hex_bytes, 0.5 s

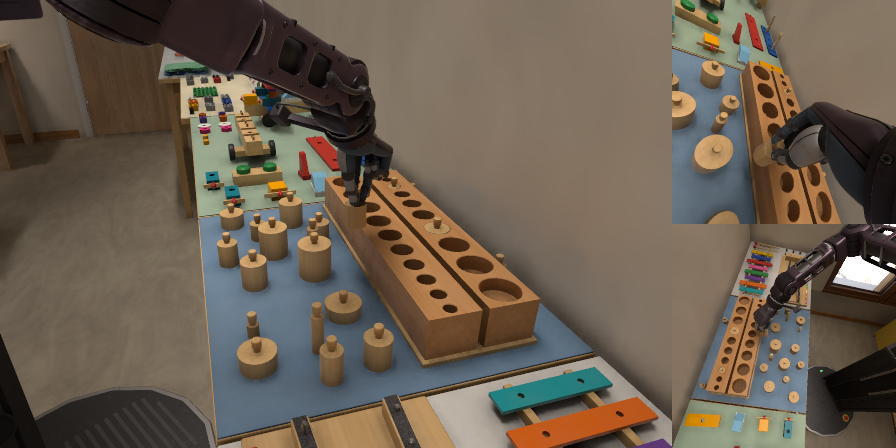R 28 283 653, 0 100 1, 44 0 90, 4, tips 12 30 105, 21 47 106, 5 46 105, -8 35 49, -18 34 44. Base. Camera 423, 0 45 89, 100 1 0

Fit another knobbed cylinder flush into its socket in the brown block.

4BF8048A081F7FA97FFFF7F58137FD8008008008008008007F47FF7F58078037F1800800800
